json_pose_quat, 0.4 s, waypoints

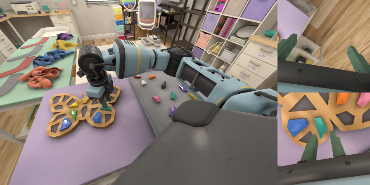R 511 -148 66, -1 0 -100, 58 -82 0, 28. L 414 336 286, 0 0 -100, 0 100 0, 110. Base. Head -43 46. Camera 198 -55 431, 51 -47 -72, -68 -73 0
{"right": {"position": [0.511, -0.148, 0.066], "rotation": [0.000, -0.953, -0.303, 0.003], "gripper": 0.028}, "left": {"position": [0.414, 0.336, 0.286], "rotation": [0.000, 0.000, -1.000, 0.000], "gripper": 0.110}, "base": [0.000, 0.000, 0.000], "head": [-0.749, 0.800]}

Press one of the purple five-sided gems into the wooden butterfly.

{"right": {"position": [0.451, -0.294, 0.073], "rotation": [0.000, -0.994, -0.111, 0.002], "gripper": 0.050}, "head": [-0.747, 0.800]}
